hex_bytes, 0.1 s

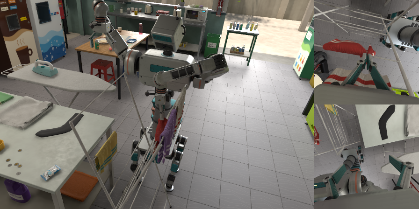R -332 502 1465, 0 100 0, -96 0 29, 144. L 87 814 1157, 10 99 -4, 29 1 96, 2. Camera 1922, 3 53 85, 100 -7 0

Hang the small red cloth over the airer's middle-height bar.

8008008008008008000027EC8438448077EC802FAD
